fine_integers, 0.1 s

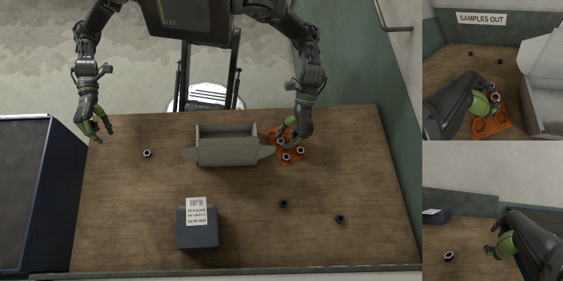R 474 -191 951, 51 52 -69, 85 -16 50, 22, tips 15 21 125, 15 72 125, 6 43 74, -10 40 66, -22 39 60. L 367 370 890, 35 -49 -80, -81 -58 0, 10, tips 15 -29 124, 15 -62 125, 6 -45 62, -10 -42 56, -22 -42 51. Base. Camera 771 244 1774, -38 -11 -92, -19 98 -4
47448,-19060,95119,-20441,-20206,-12314,2219,1515,2076,12464,1501,7244,12537,641,4345,7409,-986,4015,6593,-2159,3895,5961,36698,36991,89030,24290,-12498,8087,1017,1495,-2871,12369,1547,-6244,12508,644,-4533,6244,-981,-4236,5618,-2195,-4172,5105,0,0,0

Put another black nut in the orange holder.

47442,-19061,95128,-20434,-20182,-12323,2216,1519,2028,12436,1522,7243,12500,659,4352,7475,-992,4029,6620,-2122,3898,5993,36735,36912,88577,24295,-12475,8083,0,1586,-4118,12020,1753,-4896,12089,641,-4496,6267,-992,-4219,5633,-2131,-4094,5165,0,0,0
